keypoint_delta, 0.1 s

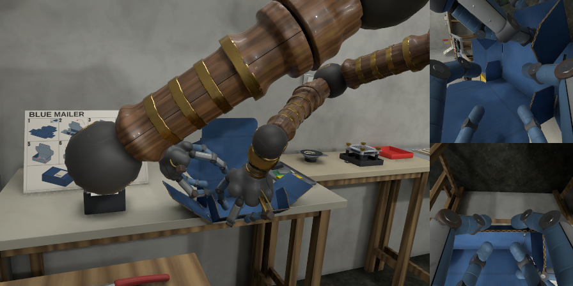R 85 410 836, -18 87 47, -88 -35 32, 50, tips 0 -35 179, 34 0 179, 0 35 179, -35 0 179. L 9 340 929, 84 47 27, -9 62 -78, 91, tips 0 55 179, 55 0 179, 0 -56 179, -54 0 179. Base. Camera 457, 1 24 97, 100 -5 0

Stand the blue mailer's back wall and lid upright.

R499501501505501499497498502t500500500i500501500m500500500r500500500 L501506499502499506497498505t500501500i500500500m500500500r485505501 B500500500
